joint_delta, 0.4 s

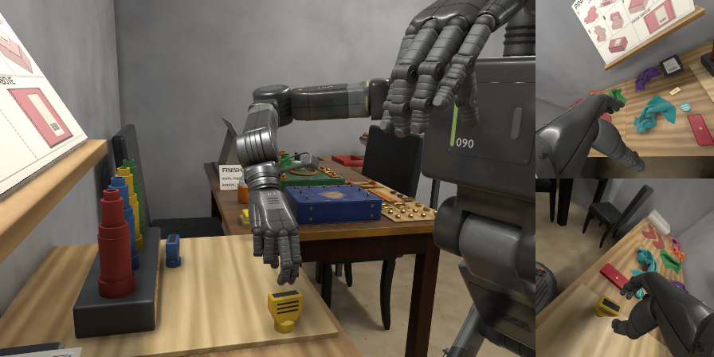R joints 83 51 -97 104 98 -44 -28, 439 -130 123, 0 0 -100, 27 96 0, 46, tips 16 16 124, 23 77 125, 6 77 125, -10 41 66, -22 39 59. L joints 99 41 -64 109 71 -102 61, 468 161 406, 0 0 -100, -100 0 0, 96, tips 15 12 123, 21 -106 124, 4 -106 125, -13 -107 122, -28 -104 102. Torso joints 333. Base. Camera 821 406 434, -54 -81 -22, -84 55 2

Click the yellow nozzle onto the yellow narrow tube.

R471481497486496512468499t500499500i500500500m500500500r500500500l500500499 L500500500500500500500500 B500500500
